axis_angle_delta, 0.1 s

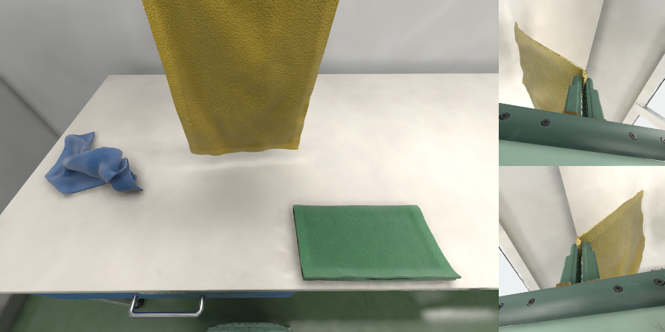R 551 -120 1301, 61 0 -79, -79 -1 -61, 4. L 550 140 1301, 62 0 -79, 79 0 62, 4. Base. Head 0 52. Camera 182 0 1275, 61 0 -79, 0 -100 0

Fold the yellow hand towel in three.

right position: -0.4 0.0 2.4; rotation: -0.03 -1.00 -0.03 0.4; gripper: 0.0
left position: -0.3 -0.1 2.4; rotation: -0.12 -0.99 -0.11 0.4; gripper: 0.0
base: 0.0 0.0 0.0
head: -0.1 0.0
